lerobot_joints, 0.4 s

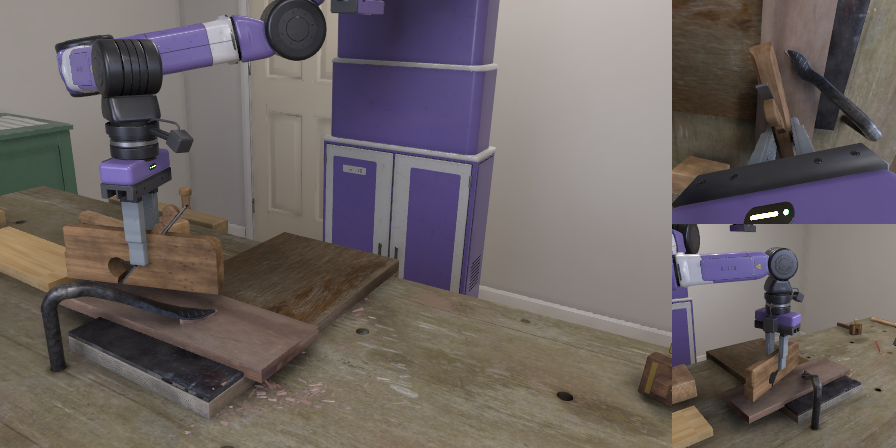R joints 44 79 -89 112 80 -95 137, 774 63 112, 0 0 -100, 94 34 0, 25. Torso joints 462. Camera 1299 701 436, -81 -48 -33, -52 86 2
{"j1.pos": 44.0, "j2.pos": 79.4, "j3.pos": -89.0, "j4.pos": 111.5, "j5.pos": 80.4, "j6.pos": -94.8, "j7.pos": 136.9, "grip.pos": 23, "t1.pos": 462.0}

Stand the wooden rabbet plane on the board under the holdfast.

{"j1.pos": 44.0, "j2.pos": 77.6, "j3.pos": -90.6, "j4.pos": 110.7, "j5.pos": 78.4, "j6.pos": -93.8, "j7.pos": 136.3, "grip.pos": 0, "t1.pos": 462.2}
